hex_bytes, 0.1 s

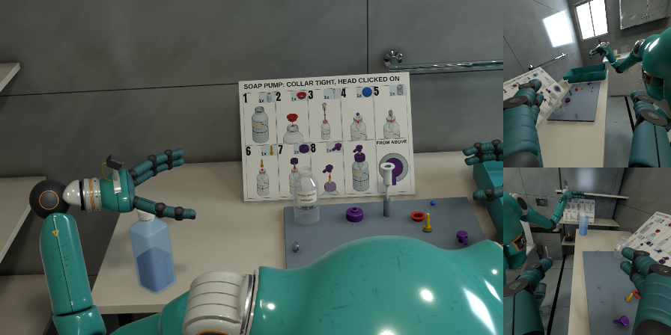R 370 715 1230, -96 23 14, 11 -13 99, 102, tips 0 -61 145, 12 58 147, -12 58 147. L -180 676 1195, 97 7 22, 19 28 -94, 126, tips 0 75 145, 12 -74 147, -12 -74 147. Base. Camera 1768, -4 48 88, 100 7 0

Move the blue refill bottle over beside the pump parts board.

8777E186C7EB7097F75078008187FB8007CE7FB8007CE7FB800800800800800800000800800800800800800800800800800800800
